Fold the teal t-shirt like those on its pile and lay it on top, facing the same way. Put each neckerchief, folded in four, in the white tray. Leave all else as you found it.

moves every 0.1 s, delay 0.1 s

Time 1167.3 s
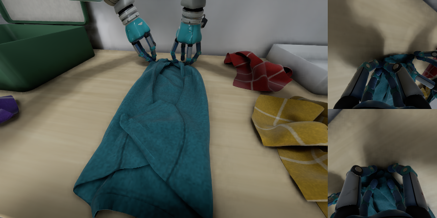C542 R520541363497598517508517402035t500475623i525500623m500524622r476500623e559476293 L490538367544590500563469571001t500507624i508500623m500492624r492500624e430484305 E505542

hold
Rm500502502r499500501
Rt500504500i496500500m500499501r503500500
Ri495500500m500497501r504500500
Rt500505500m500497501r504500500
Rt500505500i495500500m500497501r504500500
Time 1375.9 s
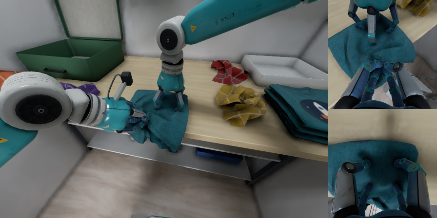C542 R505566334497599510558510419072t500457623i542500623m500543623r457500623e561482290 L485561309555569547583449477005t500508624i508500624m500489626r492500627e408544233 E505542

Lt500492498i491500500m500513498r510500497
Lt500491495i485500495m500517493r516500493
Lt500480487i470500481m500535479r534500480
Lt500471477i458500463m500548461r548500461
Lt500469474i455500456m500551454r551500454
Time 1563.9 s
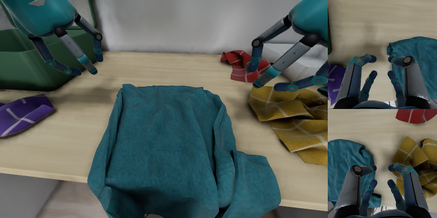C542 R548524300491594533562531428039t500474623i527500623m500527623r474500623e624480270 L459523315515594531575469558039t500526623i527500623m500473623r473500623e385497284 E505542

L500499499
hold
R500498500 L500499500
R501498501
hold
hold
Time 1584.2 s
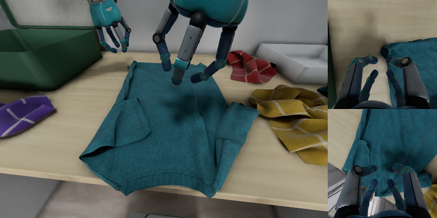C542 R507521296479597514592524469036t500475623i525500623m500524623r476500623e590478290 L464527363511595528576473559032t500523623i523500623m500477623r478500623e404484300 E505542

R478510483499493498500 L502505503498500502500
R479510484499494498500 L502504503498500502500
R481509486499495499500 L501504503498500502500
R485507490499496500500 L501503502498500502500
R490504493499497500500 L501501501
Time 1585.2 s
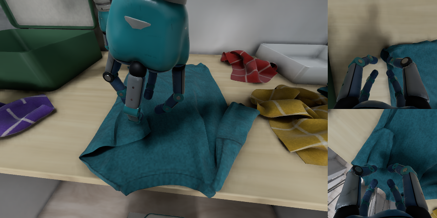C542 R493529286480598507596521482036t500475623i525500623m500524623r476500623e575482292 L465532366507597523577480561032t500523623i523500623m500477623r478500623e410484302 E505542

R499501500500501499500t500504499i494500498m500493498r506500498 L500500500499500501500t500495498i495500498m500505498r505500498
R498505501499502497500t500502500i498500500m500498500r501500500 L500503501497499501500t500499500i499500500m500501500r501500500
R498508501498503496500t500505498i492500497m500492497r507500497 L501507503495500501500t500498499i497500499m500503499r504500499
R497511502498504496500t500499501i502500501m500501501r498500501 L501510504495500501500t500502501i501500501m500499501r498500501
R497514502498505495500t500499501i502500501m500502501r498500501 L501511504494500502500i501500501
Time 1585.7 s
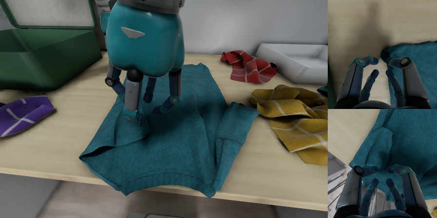C542 R492531286484599506596517479029t500478622i521500622m500520622r479500622e573482292 L465534367506598519577484562027t500520622i521500622m500479622r480500622e414484303 E505542

R497515501497505494500 L501512503493500502500r498500501
R497516501497505494500 L501513503494500502500
R498516500498504495500 L501513503495500502500
R499514500m500501500 L501512502497500501500
R499513500 L502510501
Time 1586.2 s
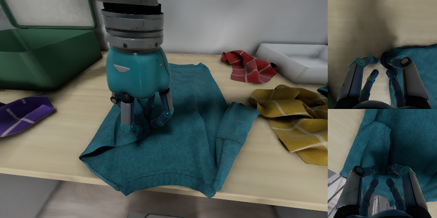C542 R491540287494600502595506470031t500477623i523500623m500522623r477500623e566486291 L466542369502600507577494563029t500521623i522500623m500479623r478500623e425484304 E505542

R499510499 L501508500
R499506499 L500505500
R500503499 L501502500
hold
hold
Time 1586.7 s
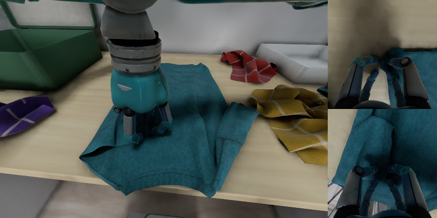C542 R491545288495600502595505470032t500477623i523500623m500523623r477500623e566488290 L467546370502600507578494563029t500521623i522500623m500479623r479500623e428485304 E505542

hold
Rt500505500i496500500m500495500r504500500 Lt500495500i495500500m500504500r504500500
hold
Rt500506500i495500500m500495500r504500500 Lt500495500i495500500m500504500
Rt500506500i495500500m500495500r504500500 Lt500495500i495500500m500504500r503500501
Rt500505500i495500500m500495500r504500500 Lt500495500i495500500m500504500r503500501
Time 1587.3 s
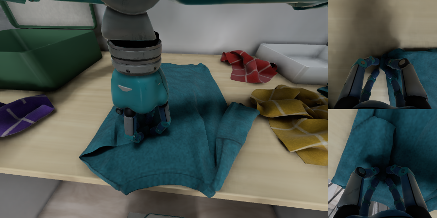C542 R491545288495600502595506470023t500482623i520500623m500518623r481500623e566488290 L467546370502600507578494563021t500517623i518500623m500482623r483500622e428485304 E505542

Rt500506500i495500500m500495500r505500500 Lt500495500i495500500m500504500r503500501
Rt500506500i495500500m500494500r505500500 Lt500495500i495500500m500505500r504500500
Rt500506500i495500500m500494500r505500500 Lt500495500i495500500m500505500r504500500
Rt500506500i494500500m500494500r505500500 Lt500495500i494500500m500505500r504500500
Rt500506500i494500500m500494500r505500500 Lt500495500i494500500m500505500r504500501
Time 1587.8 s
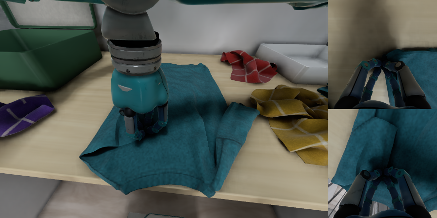C542 R491545288495600502595506470008t500490624i513500624m500512624r486500623e566488290 L467546370502600507578494563008t500509623i511500623m500488623r487500623e428485304 E505542

Rt500507499i493500499m500493499r506500500 Lt500494499i493500499m500505500r504500500
Rt500503498i492500498m500491500r507500499 Lt500493499i491500501m500506500r505500500
Ri492500499m500490500r508500499 Lt500493499i490500500m500506499r505500500
Ri496500498m500491499r510500500 Lt500493499i490500499m500509501r506500500
Rm500495496r511500500 Lm500509500r508500501
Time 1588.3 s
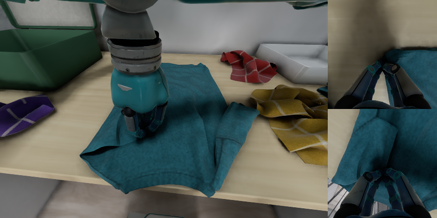C542 R491545288495600502595506470003t500492625i511500626m500508627r489500626e566488290 L467546370502600507578494563000t500505625i507500628m500492625r491500624e428485304 E505542

Rt500510496i484500492m500483492r516500492 L498502500m500509498r509500500
Rt500520488i469500480m500467478r529500476 Lt500492496r511500498
Rt500528478i459500464m500455462r538500459 Lt500481489i473500486m500525486r522500485
Rt500530475i458500459m500453457r537500459 Lt500471479i458500469m500540470r534500468
Rt500529476i458500460r535500463 Lt500466471i450500455m500547456r540500455
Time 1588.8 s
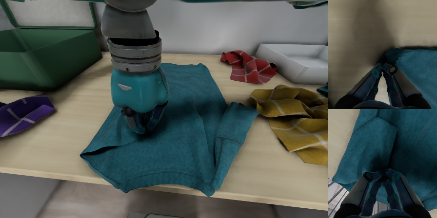C542 R491545288495600502595506470000t500494624i510500625m500505627r496500623e566488290 L467545370502600507578494563000t500505626i507500628m500494627r494500627e428485305 E505542

Rr534500465 Li451500455r540500457
Li452500456r539500460
Li452500456
hold
hold
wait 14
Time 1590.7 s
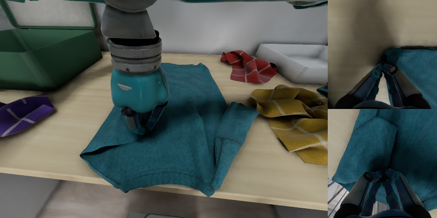C542 R491545288495600502595506470000t500494624i509500625m500505627r496500623e566488290 L467545370502600507578494563000t500504625i505500627m500495627r494500625e428485305 E505542

hold
R500498500 L499501501
R500496500 L498499502
R500494500 L498496503
R501491499 L498493503
R501489498 L498490503
R501489499 L498489504
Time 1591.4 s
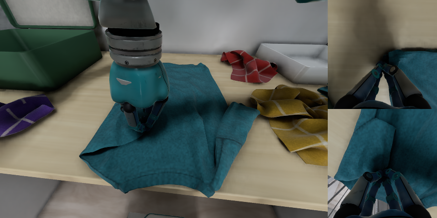C542 R491543288495600502595506470000t500494624i509500625m500505627r496500623e566487291 L466544371502600507578494563000t500504625i505500627m500495627r494500625e429484305 E505542

R501489500 L498490504
R501490499 L498491503
R501492499 L498493502
R501494499 L499494502
R500496499 Lt500499498i497500496m500502496r503500498
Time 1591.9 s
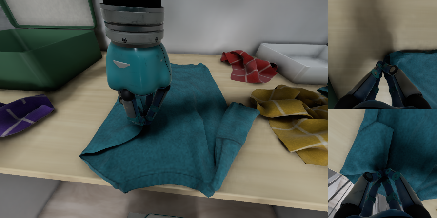C542 R491538288495600502595506470000t500494624i509500625m500505627r496500623e567484291 L465540373502600507578494563000t500504625i505500627m500495627r494500625e430481305 E505542

hold
hold
Lt500494496i491500493m500508494r509500495
Lt500493496i488500493m500511494r511500494
Lt500496497i492500495m500507496r507500496
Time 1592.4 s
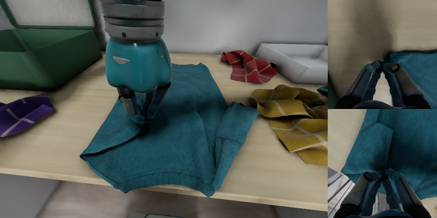C542 R491537287495600502595506470000t500494624i509500625m500505627r496500623e567484291 L465539374502600507578494563000t500505624i508500626m500494625r492500625e431481305 E505542

Lt500496497i492500495m500507496r508500496
Lt500495497i491500495m500508496
Li490500495m500509495r509500495
L501497498t500497498i492500496m500506496r507500496
L503494494t500510501i507500499m500492500r493500500
L506491489t500526501i526500500m500473500r474500500
L508488485501500500500t500532500i530500499m500466499r470500499
L511486481i528500499m500471499r472500499
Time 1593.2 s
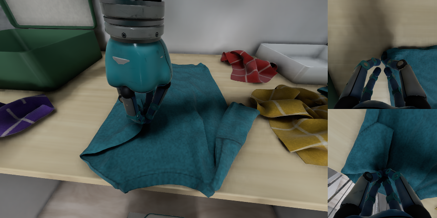C542 R491537287495600502595506470000t500494624i509500625m500505627r496500623e567484291 L467537371502600507578494563028t500522625i520500625m500481625r480500625e428481305 E505542

L513486478501500499500t500515498
L514487477t500507499m500493499
L514489476i503500499e490505497
L514492476501500500500r499500499e493507498
L514494476
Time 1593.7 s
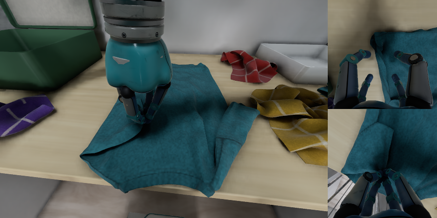C542 R491537287495600502595506470000t500494624i509500625m500505627r496500623e567484291 L474531359503600509577492563070t500542623i542500624m500459623r458500624e420482304 E505542

L514496475
L515500473498500500500
L516503471497500501500t500499500
L518505470497500501500
L517507470496500501500
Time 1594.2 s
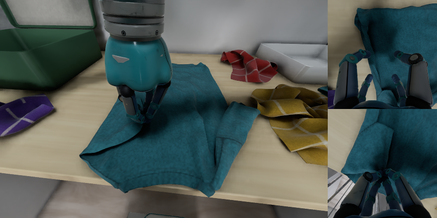C542 R491537287495600502595506470000t500494624i509500625m500505627r496500623e567484291 L482531344502600507577494563070t500542623i542500623m500458623r458500623e419485304 E505542

L516509471496500501500
L513511476497500501500
L509513483497500500500
L506515489497500500500
L502517495
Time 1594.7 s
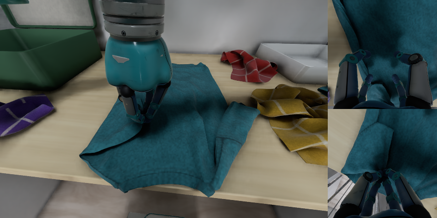C542 R491537288495600502595506470000t500494624i509500625m500505627r496500623e567484291 L489537332500600501577499563069t500541623i542500623m500458623r458500623e422490303 E505542

L500518498
L500516499
L500511499
hold
hold
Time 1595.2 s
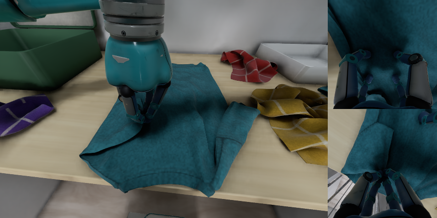C542 R491537287495600502595506470000t500494624i509500625m500505627r496500623e567484291 L489546331500600500577500563069t500541623i542500623m500458623r458500623e423494301 E505542

L500500500
hold
Lt500501500
R500498500
R499495500500501501500
R499491500500501502500 Lr501500501
R498488499500500503500
R498486500501500504500
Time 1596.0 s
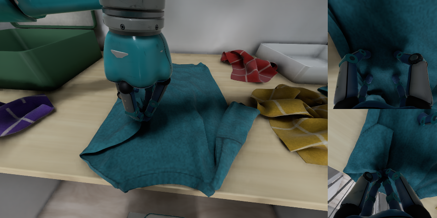C542 R491535288493600502595507469000t500494624i509500625m500505627r496500623e567483292 L490546331500600500577500563070t500542623i542500623m500458623r458500623e423494301 E505542

R498484500501500505500
R499483500501500505500
R500483500500500505500
R500484500500500505500
R500485500501500505500
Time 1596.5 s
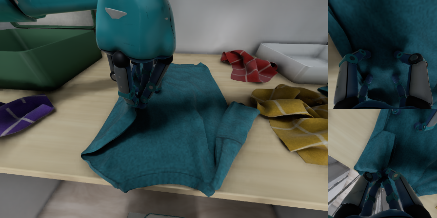C542 R490527288485599503594516469000t500494624i509500625m500505627r496500623e570481292 L490545331500600500578500563070t500542623i542500623m500458623r458500624e423494301 E505542

R502485500501500505500
R505484500501500505500
R508484499501500505500 Lr500500499
R511486499501500504500
R513488499501500504500
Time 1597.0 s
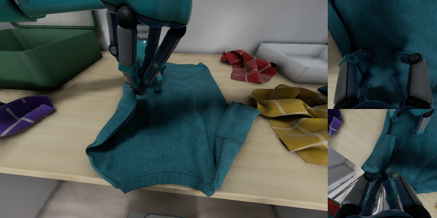C542 R492519288475597505592525470000t500494624i509500625m500505627r496500623e577479292 L490545331500600500577500563070t500542623i542500623m500458623r459500623e423494301 E505542

R513492499500500504500
R512496498500499504500 Lm500501500
R512499498501499503500
R511501499501500503500 Lt500500501m500501501r500500501
R512504499500501503500
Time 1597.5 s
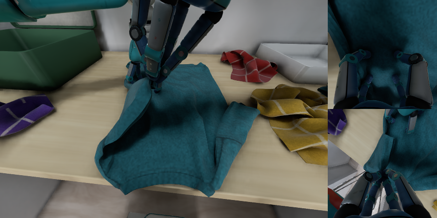C542 R499516288468595506590532471000t500494624i509500625m500505627r496500623e586480290 L490546331500600500577500563070t500542623i542500623m500458623r458500623e423494301 E505542

R512506499500500503500
R512509498501500503500
R512511498501500503500 Lm500501500
R512513498500500503500 Lt500500499
R510512498500500502500
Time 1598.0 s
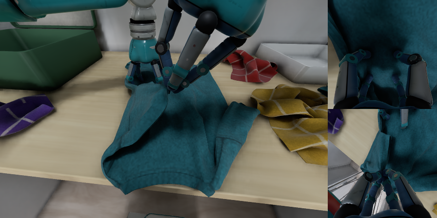C542 R505521287463592507588538471000t500494624i509500625m500505627r496500623e596485286 L490545331500600500577500563070t500542624i542500623m500458624r458500623e423494301 E505542

R507510499
R505507499500500501500 Lm500501499
hold
hold
hold
